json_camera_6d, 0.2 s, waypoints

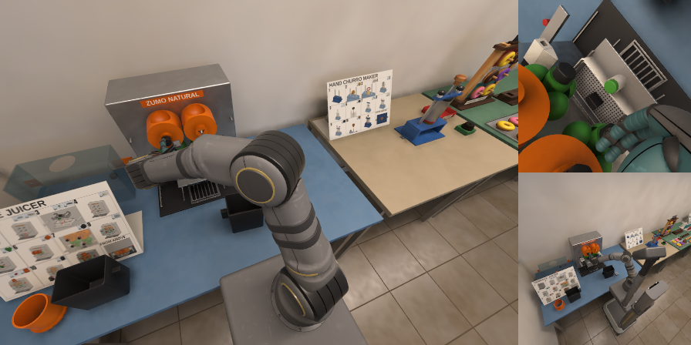R -290 -80 653, -35 -72 60, 15 58 80, 42, tips 12 12 104, 18 67 105, 4 66 105. Base. Camera 785, 0 -64 -77
{"arm": {"position": [-0.290, -0.080, 0.653], "rotation": [0.925, -0.370, 0.092, 0.154, 0.584, 0.797], "gripper": 0.042, "thumb": [0.012, 0.012, 0.104], "index": [0.018, 0.067, 0.105], "middle": [0.004, 0.066, 0.105]}, "base": [0.000, 0.000, 0.000]}

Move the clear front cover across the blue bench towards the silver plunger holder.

{"arm": {"position": [-0.303, -0.065, 0.619], "rotation": [0.886, -0.449, 0.116, 0.154, 0.521, 0.839], "gripper": 0.050, "thumb": [0.012, 0.008, 0.104], "index": [0.018, 0.071, 0.105], "middle": [0.004, 0.070, 0.105]}, "base": [0.000, 0.000, 0.000]}
